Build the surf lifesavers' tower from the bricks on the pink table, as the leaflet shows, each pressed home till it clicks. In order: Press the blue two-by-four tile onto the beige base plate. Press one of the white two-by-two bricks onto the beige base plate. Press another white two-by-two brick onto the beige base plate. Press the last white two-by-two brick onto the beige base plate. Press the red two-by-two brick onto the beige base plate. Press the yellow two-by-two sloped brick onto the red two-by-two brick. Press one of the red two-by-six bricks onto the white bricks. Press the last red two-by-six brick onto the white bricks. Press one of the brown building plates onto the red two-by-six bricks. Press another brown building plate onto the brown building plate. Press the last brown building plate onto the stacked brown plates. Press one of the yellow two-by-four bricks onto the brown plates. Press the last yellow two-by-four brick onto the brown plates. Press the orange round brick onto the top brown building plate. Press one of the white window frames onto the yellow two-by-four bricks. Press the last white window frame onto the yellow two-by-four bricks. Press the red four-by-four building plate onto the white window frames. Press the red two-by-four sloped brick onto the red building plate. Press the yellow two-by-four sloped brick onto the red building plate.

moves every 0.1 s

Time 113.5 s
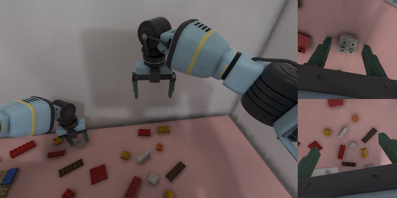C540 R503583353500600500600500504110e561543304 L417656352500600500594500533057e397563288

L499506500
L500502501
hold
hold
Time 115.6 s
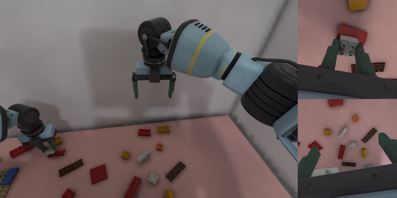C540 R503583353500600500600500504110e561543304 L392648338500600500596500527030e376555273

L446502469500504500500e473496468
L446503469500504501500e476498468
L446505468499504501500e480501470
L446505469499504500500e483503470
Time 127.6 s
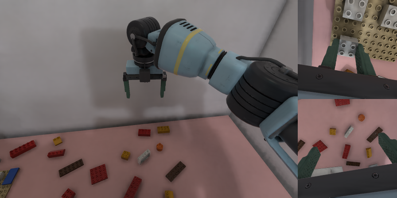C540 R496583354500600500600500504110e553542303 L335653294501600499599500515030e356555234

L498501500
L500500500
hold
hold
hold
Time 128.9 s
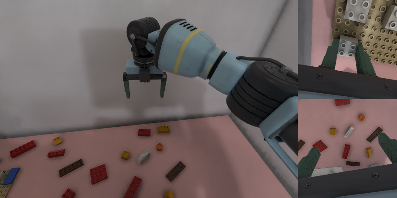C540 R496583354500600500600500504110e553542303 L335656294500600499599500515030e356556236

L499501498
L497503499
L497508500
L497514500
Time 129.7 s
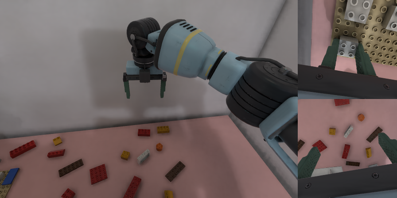C540 R496584354500600500600500504110e552543303 L334657294500600500599500516030e356556236

L498502499
hold
hold
hold
L499502499499500500527
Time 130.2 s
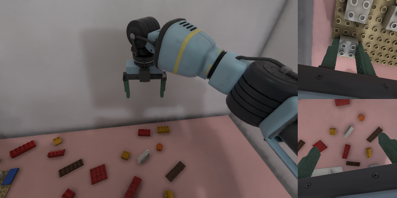C540 R496583354500600500600500504110e552542303 L334657294500600500599500515030e356556236

hold
L500501500500500500500
hold
L500499500
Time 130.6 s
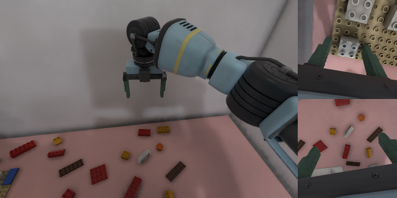C540 R496583354500600500600500504110e553542303 L334657294500600499599500515057e357557236

L500496500
L500492500
L501485501
L502480503500499500500
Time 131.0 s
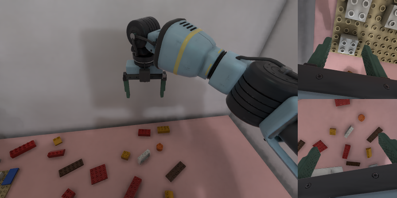C540 R496583354500600500600500504110e553542303 L334653294500600500599500515057e356555234

L509479511500498500500
L516480520500496500500e501492507
L525484531500494500500
L531487538500492500500
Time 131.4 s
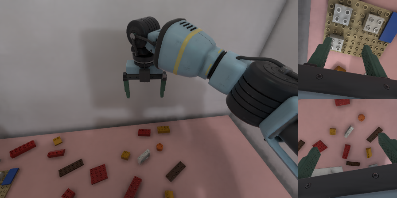C540 R496583354500600500600500504110e553542303 L339646300500600500598500520057e357552236

L533492539500493500500
L529494536500493500500
L521496526500495500500
L514497517500497500500
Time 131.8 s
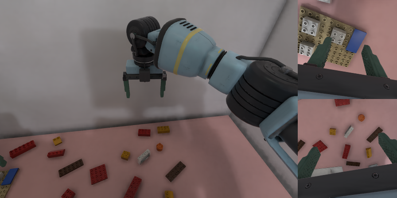C540 R496583354500600500600500504110e553542303 L353642317500600500595500531057e360552248

L506499508
L502500502
hold
hold
hold
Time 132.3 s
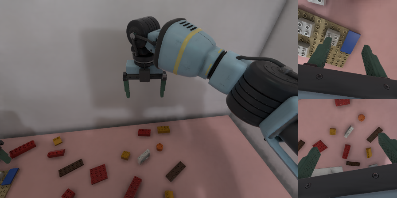C540 R496583354500600500600500504110e553542303 L354642319500600500595500532057e361552250

B501505500
B503513500
B506521500
B507527500
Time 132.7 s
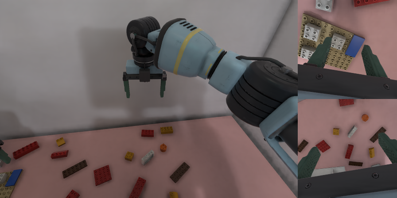C540 R496583354500600500600500504110e554542303 L354641319500600500595500532057e362552249

B507528500
B506525500
B505518500
B503509500
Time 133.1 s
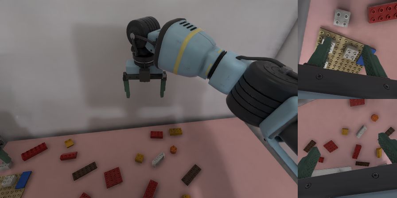C540 R496583354500600500600500504110e554542303 L355642319500600500595500532057e362552249

hold
L502499500
hold
hold
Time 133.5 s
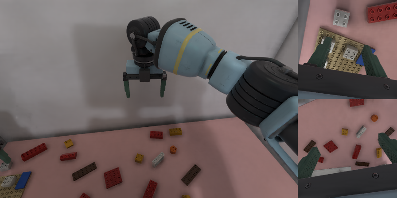C540 R496583354500600500600500504110e552542303 L354641319500600500595500532057e361552250

hold
hold
hold
L496503503500499500500
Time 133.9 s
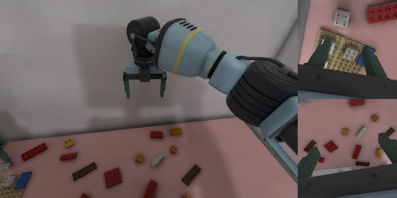C540 R496583354500600500600500504110e553542303 L354642319500600500595500532057e361552250

L491507506500498500500
L486512510500497500500
L483514512500496500500
L485513511500497500500
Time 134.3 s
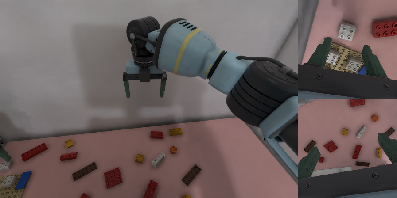C540 R496583354500600500600500504110e553542303 L349646322500600500593500536057e364556255

L489509508501498500500
L494504504
hold
hold
hold
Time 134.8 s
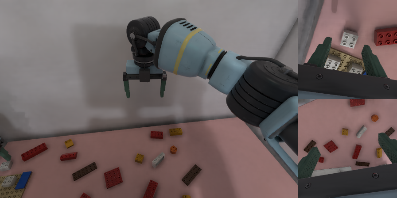C540 R496583354500600500600500504110e553542303 L346649325500600500593500537057e366558259

L502505500499503500500
L503511500499506500500
L503517501499506500500
L501519500500503501500
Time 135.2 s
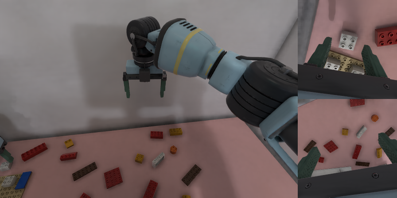C540 R496583354500600500600500504110e553542303 L347653325500600499595500532057e368561260

L501516500
L499510500
L500505500
hold
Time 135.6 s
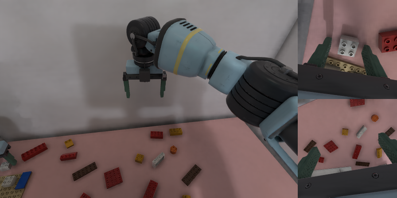C540 R496583354500600500600500504110e553542303 L347658325499600499595501531057e369564262

hold
hold
L500500500500500500460
L500500500500500500460
L500500500500500500460
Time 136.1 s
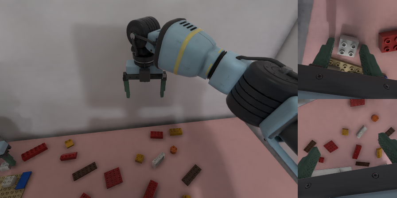C540 R496583354500600500600500504110e553542303 L347658325499600499595501531041e369564262

L500500500500500500460
hold
hold
L500498500
L500495500
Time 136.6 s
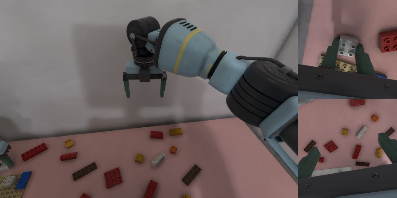C540 R496583354500600500600500504110e553542303 L347658325500600499595501531030e369564261

L501490498
L504483494500501500500
L509478486500502500500e484478479
L515476476500504499500
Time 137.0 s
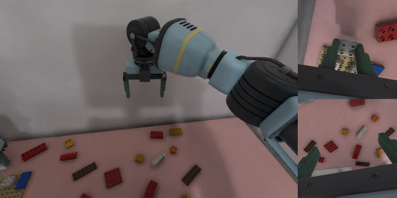C540 R496583354500600500600500504110e553542303 L349651322499600500596501529030e365558256

L520477466500505499500
L525479459500506499500
L527484456499506500500
L527488456499506500500
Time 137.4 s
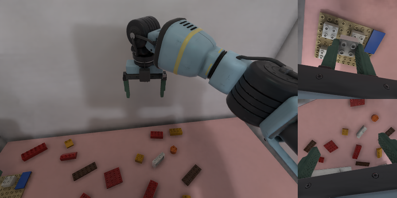C540 R496583354500600500600500504110e553542303 L359642306499600500598501521030e357551237

L523493463499505499500
L517500472500504499500
L511505482
L505508492500501500500
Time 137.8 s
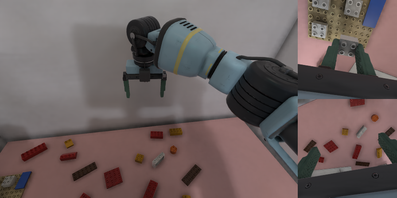C540 R496583354500600500600500504110e553542303 L367641293500600501599500516030e354552225

L501507498499501500500
hold
hold
hold
